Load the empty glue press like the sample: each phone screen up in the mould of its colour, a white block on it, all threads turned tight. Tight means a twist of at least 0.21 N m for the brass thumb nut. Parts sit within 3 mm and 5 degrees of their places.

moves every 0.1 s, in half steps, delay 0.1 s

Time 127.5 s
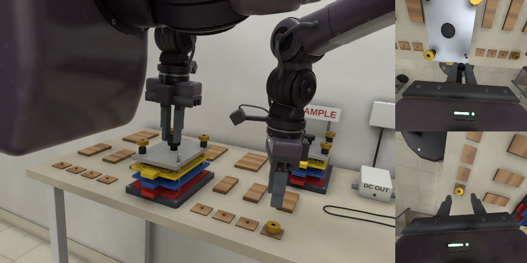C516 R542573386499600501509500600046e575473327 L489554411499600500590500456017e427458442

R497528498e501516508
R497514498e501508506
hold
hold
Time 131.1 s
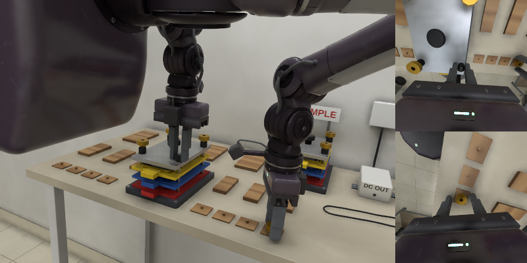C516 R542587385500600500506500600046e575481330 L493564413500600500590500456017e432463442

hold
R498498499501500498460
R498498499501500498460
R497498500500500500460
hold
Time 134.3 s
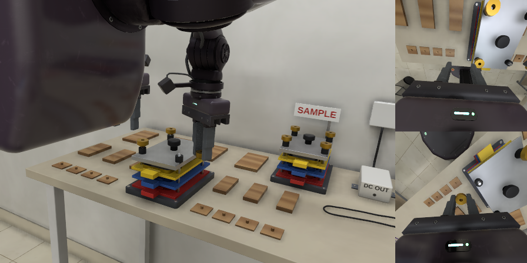C516 R504559409501600500443500582025e560462367 L458552430501600500590499455046e392456446

R466486519499482502500 L497498500
R486492509
R497496500502498501500
hold
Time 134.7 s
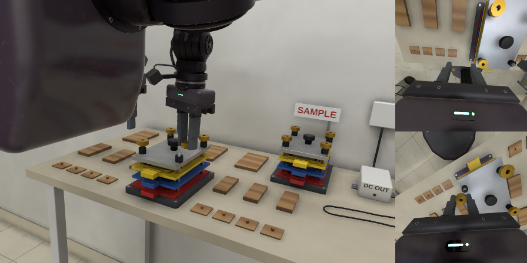C516 R497556413500600500434500575025e553457374 L457552431501600500590500455046e389456446

hold
hold
hold
R501500498 L501500498
L502500497
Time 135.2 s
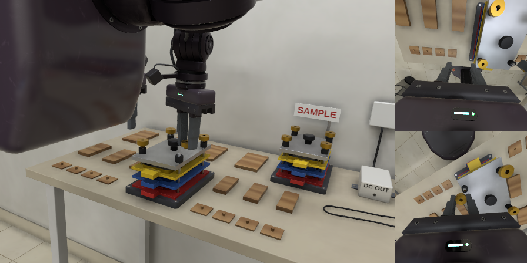C516 R497556413500600500434500575025e553457374 L457552431500600500590500455046e390456446

hold
hold
L500498497
hold
hold
R501498498
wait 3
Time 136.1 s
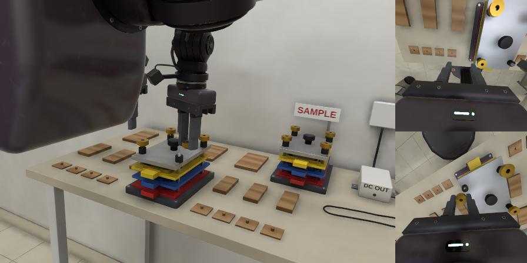C516 R498556413500600500434500575025e553457374 L457552431500600500590500455046e390456446

R490502497
R480506497
R480506497
R482504497
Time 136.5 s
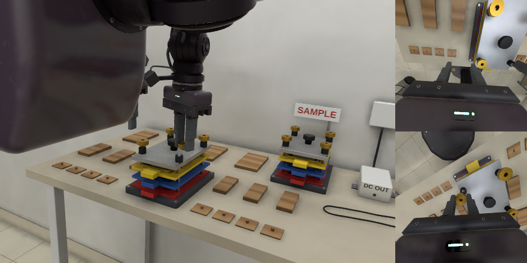C516 R495557413500600500434500575025e552458375 L457552431500600500590500455046e390456446

R490506497
R497510498
R500512497
R501510498
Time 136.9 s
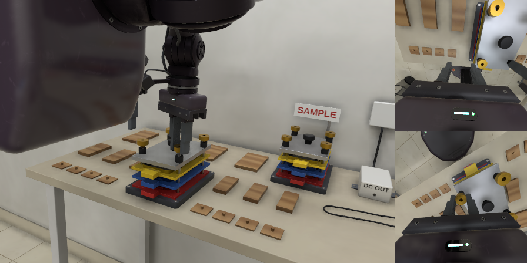C516 R493559413500600500434500575025e550459377 L457552431500600500590500455046e390456446

hold
R501500498
hold
hold
R501486498
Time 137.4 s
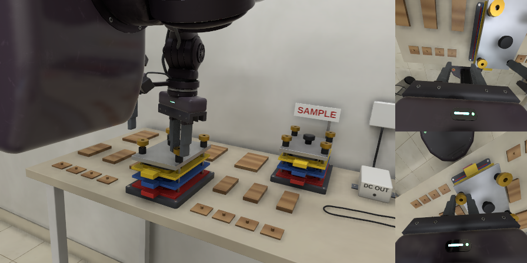C516 R493560413500600500434500575025e550460378 L457552431500600500590500455046e390456446

R501472498
R502454497
R505440496
R509450492
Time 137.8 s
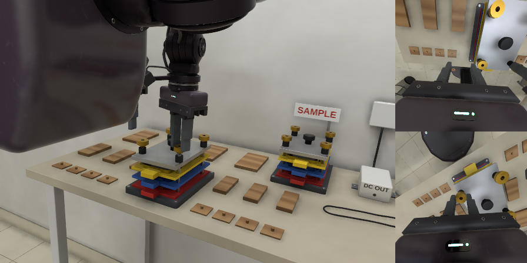C516 R494555413500600500434500575025e551458376 L457552431500600500590500455046e390456446

R511480488
R511494496
R504498501
hold
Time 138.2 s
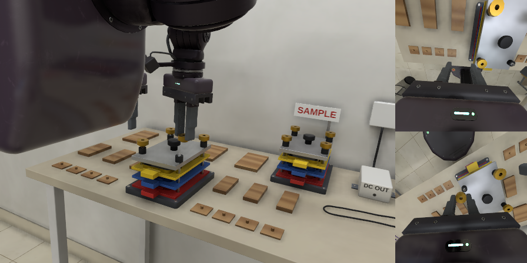C516 R496551412500600500434500575025e553455373 L457552431500600500590500455046e390456446

hold
hold
hold
R500498497
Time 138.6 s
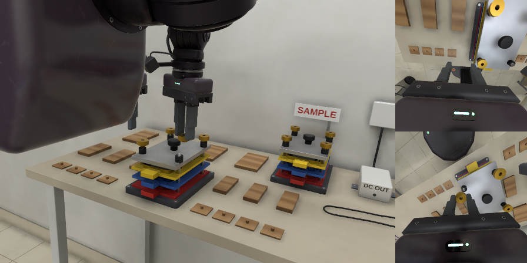C516 R496551412500600500434500575025e553455373 L457552431500600500590500455046e390456446

hold
hold
hold
R494510498 L505496506500472500500
R489522502 L511492518500442500500
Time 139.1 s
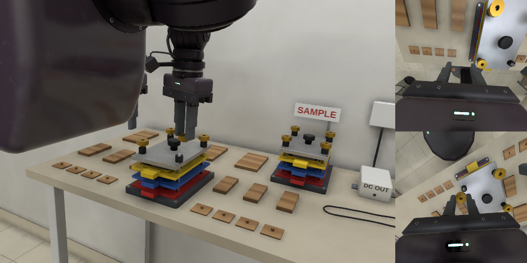C516 R496550412500600500434500575025e552455373 L457552431500600500590500455046e390456446

R489524504 L515492526500426500500e510504503
R490520503 L517492530500418500500e517490498
R494516498 L519490532500414500500e518486496
R498512496 L519488532500412500500e516496499
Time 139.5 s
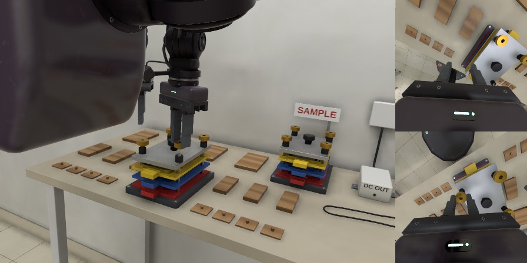C516 R493556413500600500434500575025e551457376 L461551437500600500600500508046e392456446

R500510497 L518490529500412500500e518506503
R500510497 L521492528500414500500e523494500
L524492528500414500500e527492498
R500502497 L526492525500412500500e526504502
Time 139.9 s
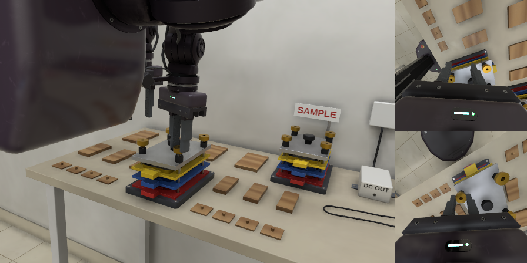C516 R493558413500600500434500575025e551459377 L465549444500600500573500569046e395454446

L528492519500414500500e530504503
L531494516500414500500e537494497
L536496512500412500500e540502500
L540496510502412501500e544504498
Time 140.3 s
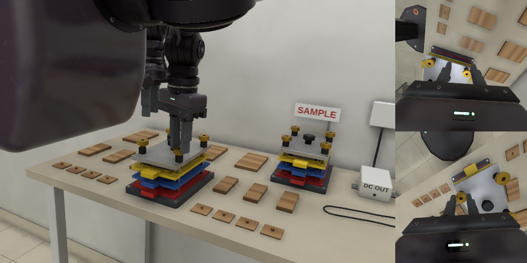C516 R493559413500600500434500575025e550459377 L472548449500600499514500599046e401454446

L542500507500414500500e548502496
L544508505501418498500e546514499
L533522502501436498500e539526504
L521534498500458500500
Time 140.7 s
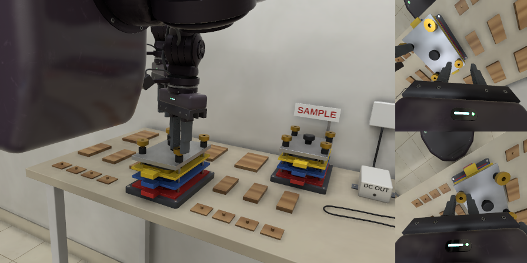C516 R493559413500600500434500575025e550459377 L481548452500600500450500586046e411455446

L510538497500480500500
L501536498
L498532499
L500528497501500498460
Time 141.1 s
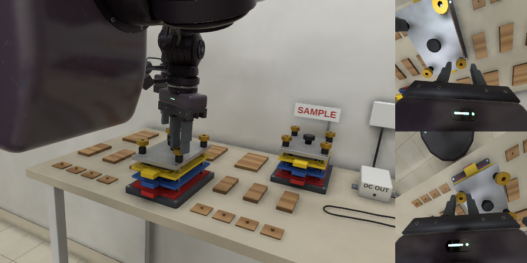C516 R493559413500600500434500575025e550459377 L484556452500600500434500575046e415461447

L498516496501500498460
L497502498500500500460
hold
L500498497500500500464
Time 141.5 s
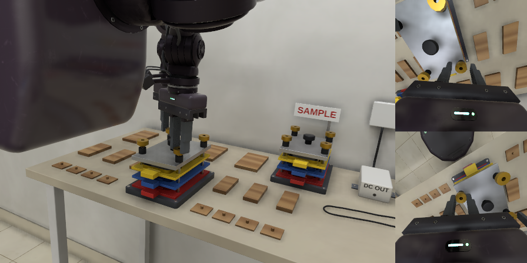C516 R493559413500600500434500575025e550459377 L484560452500600500434500575037e415463448

hold
hold
hold
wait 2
R501498496500546500500 L498498499502548501500
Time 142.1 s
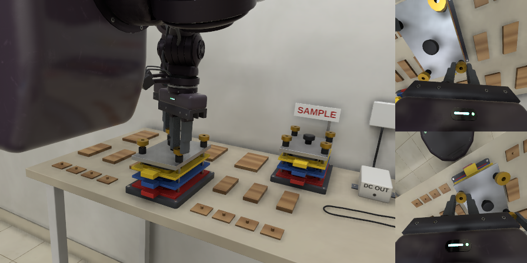C516 R493559413500600500434500575025e550459377 L484560452500600500434500575025e415463448

R501498496500594500500 L498498499502594501500e513476490
R501498496500608500500 L498498499500606500500
R501498496500610500500e497496500 L498498499500608500500e515472486
R500498497500610500500 L498498499503610500500
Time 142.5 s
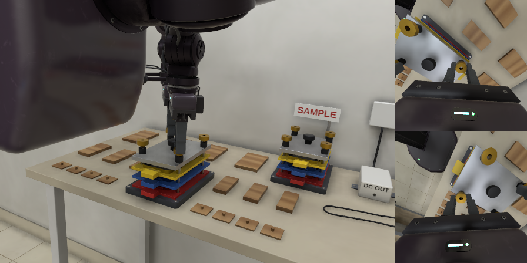C516 R493559413500600500494500600025e552462377 L485560452500600499494501600025e417459446

R500498497500610500500e502506501 L498498499501610498500
R500498497500610500500e497494500 L498498499500610500500
R500498497500610500500e497496500 L498498499502608501500e512488491
R500498497500610500500e503506500 L498498499501608498500e503502500
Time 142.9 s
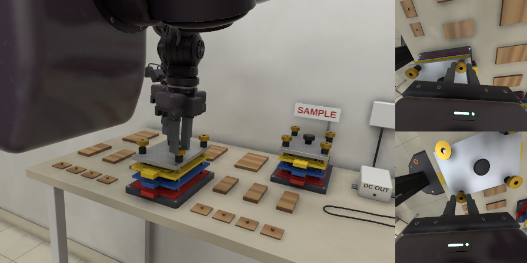C516 R493559413500600500571500571025e551461377 L484561452500600500571500570025e419453443

R500498497500608500500e497494500 L498498499500610500500
R500498497500608500500 L498498499502610501500e506500499
R500498497500610500500e503508500 L500498500501608498500e500512507
R500498497500610500500e498498499 L500498500500608500500e503502500
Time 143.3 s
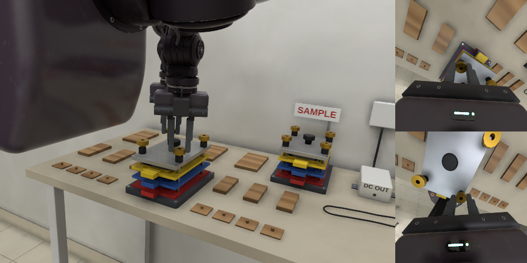C516 R493559413500600500600500494025e551461377 L484561452500600500600500494025e420452442

R500498497500608500500 L500498500501608498500e503502500
R500498497500608500500e504510501 L500498500501608498500e502504501
R500500497500610500500e500496500 L500498500501610498500e504502501
R500500497500610500500 L500498500501610498500e502504501
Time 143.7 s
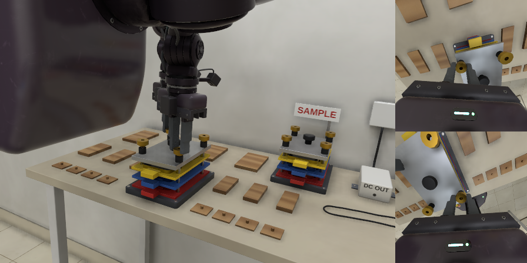C516 R493559413500600500562500421025e551462378 L484561452500600500562500422025e419453442

R500500497500608500500e503506500 L500498500501608498500e503502500
R501500496500608500500e498494499 L500498500500608500500e503502500
R501500496500608500500 L500498500500610500500e503506502
R501500496500610500500e503504500 L501498498500610500500
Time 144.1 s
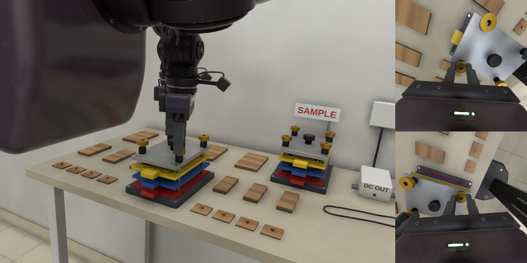C516 R493559413500600500483500401025e551461377 L484561452500600500483500402025e420452442

R501500496500610500500e498496499 L501498498500608500500e506500499
R501500496500608500500 L501498498500608500500e498510506
R501500496500608500500 L500498497500608500500
R501500496500608500500e499504502 L500498497500610500500
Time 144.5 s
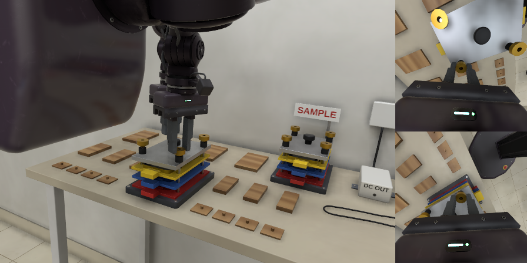C516 R493559413500600500415500447025e551461377 L484561452500600500415500447025e420453442

R501500496500600500500e494492501 L500498497500602500500
R501500496500562500500 L500498497500562500500
R501500496500522500500 L500498497500520500500
L500498497500504500500
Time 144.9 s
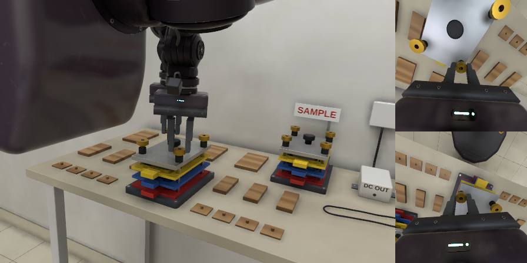C516 R493559413500600500400500504025e551462377 L484561452500600500400500504025e422448439

hold
R501500496500498500513 L500498497500500500513
R501500496500496500500 L500498497500498500500
R501500496500494500500 L500498497500494500500
R501500496500492500500 L500498497500492500500
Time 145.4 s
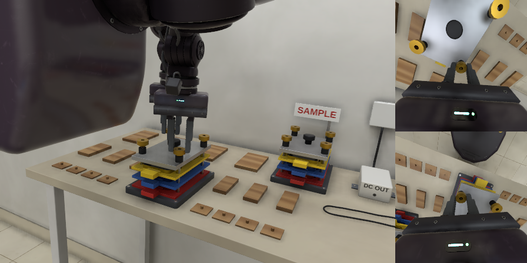C516 R493559413500600500400500504025e551462377 L484561452500600500400500504026e422448439

R500500497500484500500 L498500499500486500500
R498500499500446500500 L498500499500448500500
R498500499500406500500e489480502 L498500499500406500500
R498500499500390500500 L497500498500390500500
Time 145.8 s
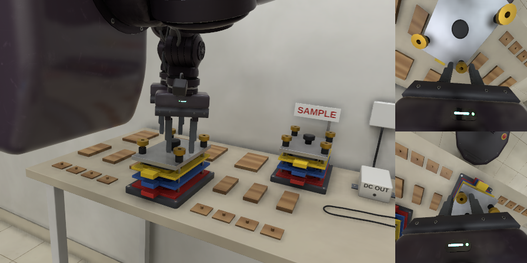C516 R493559413500600500401500483038e551461377 L485561452500600500401500483038e421450441

R497500498500386500500 L497498498500386500500
R498500499500386500500e486478502 L498498499500386500500
R500500497500386500500 L500500497500386500500
R500500497500386500500 L500500497500386500500
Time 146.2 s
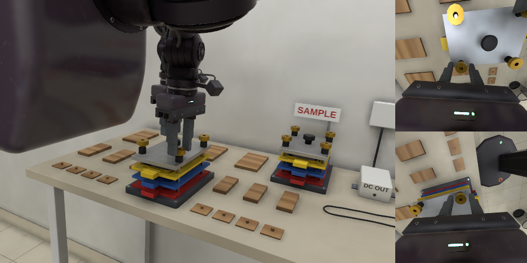C516 R493560413500600500450500414038e549456377 L484561452500600500450500414038e418457445

R498500499501386498500e484476501 L498498499500388500500
R498500499501386498500 L498498499500386500500
R498498499500388500500e480474500 L500500497502386501500
R500498497500388500500 L500500497502388501500e502518504
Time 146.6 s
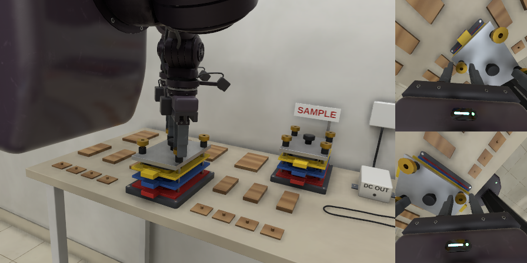C516 R493560413500600500535500406038e545451377 L484561452500600499535499406038e415464448

R500500497500386500500 L500498497501386498500e502506501
R500502497500386500500 L498498499500386500500e503500500
R498500499500386500500 L498500499500386500500e506502499
R498500499500386500500 L500500497500386500500e506502499
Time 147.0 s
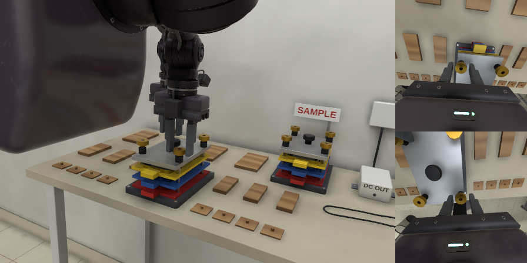C516 R493560413500600500594500467038e541445377 L484561452500600500594500467038e415466448

R500500497500386500500 L500498497500386500500e502506501
R500500497500386500500 L498498499500386500500e503500500
R501500498500386500500e492494501 L498500499500386500500e503502500
R500500500500388500500 L500498497500388500500e506502499
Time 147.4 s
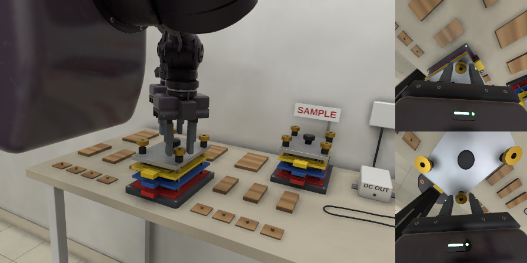C516 R493561413500600500585500552038e535439377 L484561452500600500585500552038e415466448

R500500500500388500500e502504501 L500500497500386500500e504506501
R500500497500386500500e506506502 L500500497500386500500e506502499
R500500497500386500500e506506502 L500500497500386500500e504502501
R498500499500386500500 L500498497500386500500e503500500
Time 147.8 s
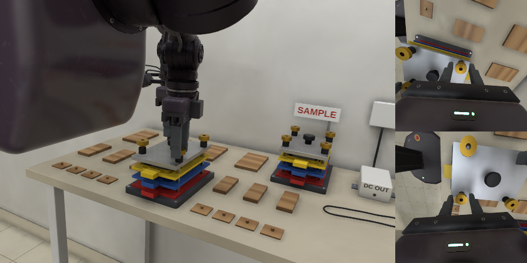C516 R493561413500600500515500599038e535439377 L484561452500600500514500599038e415466448

R498500499500386500500e500504503 L497498498500386500500e502506501
R500500497500386500500 L498498499500386500500
R500500497500396500462 L500500497500396500462e500514503
R500500497500438500500 L498500499500438500500
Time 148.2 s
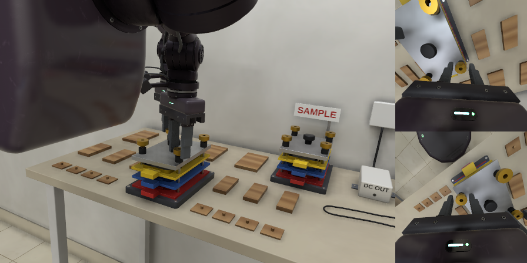C516 R493561413500600500433500574038e534439377 L484561452500600500433500574038e414468449

hold
R498498499500502500500 L500498497500502500500
R501498498498516499500 L500498497500516500500
R501498498500556500500 L498498499500556500500
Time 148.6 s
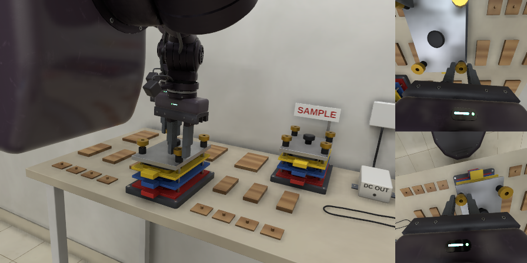C516 R493561413500600500416500554027e532437377 L484561452500600500416500554027e415468449

R501498498501596498500 L498498499500596500500e508476493
R501498498501612498500 L498498499500612500500
R502498497500616500500 L498498499500616500500
R502498497500616500500 L498498499500618500500e514470488
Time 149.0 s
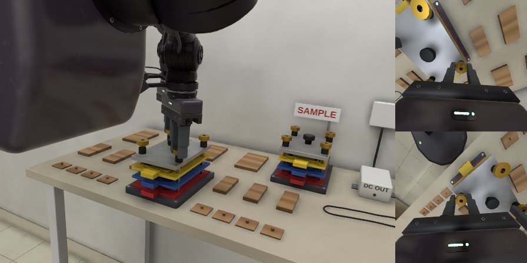C516 R493561413500600500463500593027e537441377 L484561452500600500462500593027e415464448

R501498496500616500500 L498498499503618500500
R500500497500616500500e520526503 L498498499503616500500
R500500497500616500500 L498498499502616501500
R500500497500614500500 L498498499502616501500e519468482
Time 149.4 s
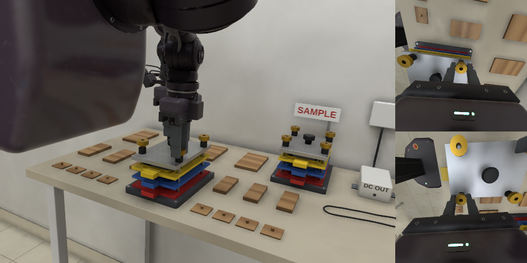C516 R493561413500600500550500587025e542447378 L484561452500600500549500587027e417458445

R500500497500614500500 L498498499500616500500
R500500497500616500500e516526502 L498498499500616500500e509488492
R500500497500616500500 L498498499500614500500e503502500
R500500497500616500500 L500498500501614498500e504504501
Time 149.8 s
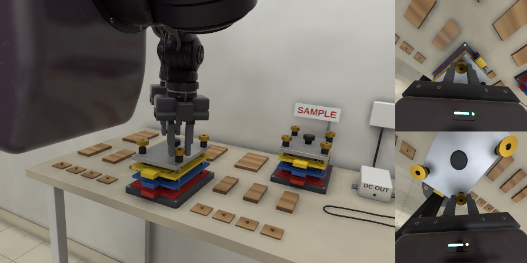C516 R493561413500600500599500516025e546453378 L484561452500600500599500516027e420452442

R500500497500616500500 L500498500501616498500e503500500
R500500497500614500500 L500498500501616498500e502504501
R500500497500616500500 L500498500501616498500e502504501
R500500497500616500500 L500498500500616500500e504502501
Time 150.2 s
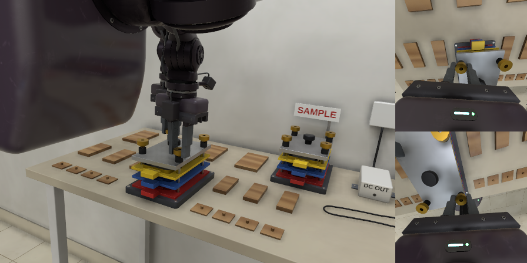C516 R493561413500600500575500433025e549459378 L484561452500600500574500433027e420452442

R501500496500614500500 L498498499502616501500e504504501
R501500496500614500500e508520499 L498498499500614500500e502506501
R501500496500616500500e500500500 L498498499500614500500e500502500
R501500496500616500500 L498498499501616498500e503500500
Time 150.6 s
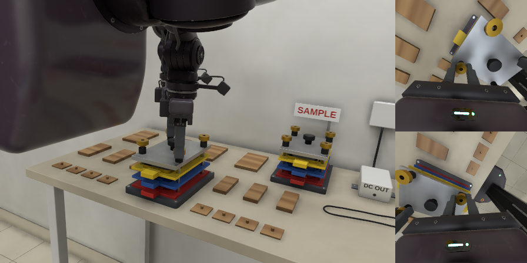C516 R493561413500600500495500400025e551464378 L485561452500600500494500400025e420453442

R501500496500616500500e502508501 L497498500500616500500e503500500
R501500496500616500500e497496500 L497498500500614500500
R501500496500614500500 L497498500500614500500e512484487
R501500496500614500500 L497498500503616500500
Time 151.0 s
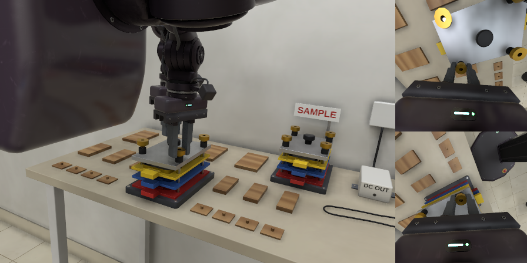C516 R493561413500600500419500442025e551463378 L484561452500600500419500442025e421451441

R501500496500608500513e507522500 L499498502503608500513
R501500496500566500500 L499498502500566500500
R501500496500522500500
L499498502503502500500
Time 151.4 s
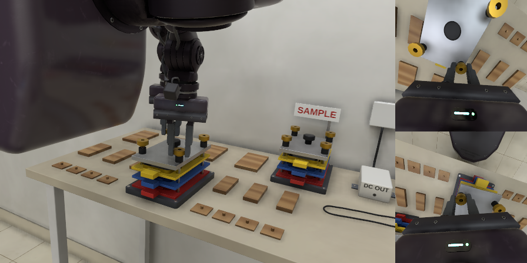C516 R493561413500600500401500511025e553467378 L484562451500600499401500511025e423447438

R498498499
L500500497500500500500
hold
hold
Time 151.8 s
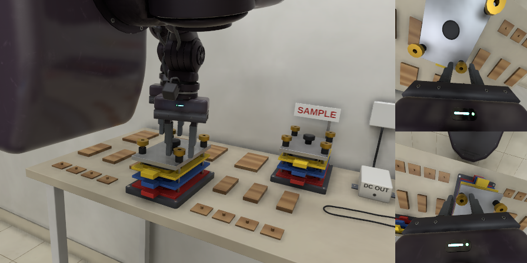C516 R493562413500600500401500512038e553467378 L485562452500600500401500512038e423446438

hold
hold
R498498499500454500500 L498498499500454500500
R498500499500408500500e490484503 L498498499500406500500
R498500499500394500500 L498500499500392500500e481542528
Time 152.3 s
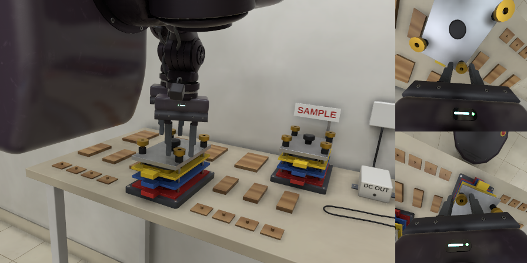C516 R493561413500600500401500487038e553466378 L485561452500600500401500487038e423448439

R498498499500392500500 L497500498500394500500
R497498498500392500500e489478502 L497498498500394500500
R500498497501392498500 L498498499500392500500
R500498497501392498500 L500498497500392500500
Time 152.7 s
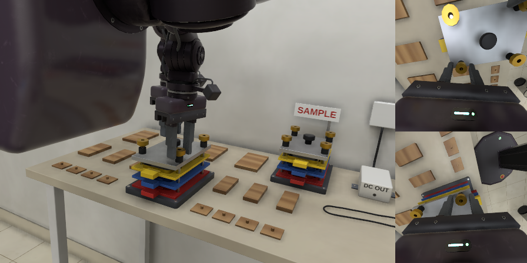C516 R493562413500600500443500418038e551461378 L484561452500600500443500418038e419455444

R500500497500394500500e487478500 L500498497500394500500
R498498499500394500500 L498500499500394500500
R498498499500392500500 L498500499500392500500e497522508
R498498499500392500500 L498498499502392501500
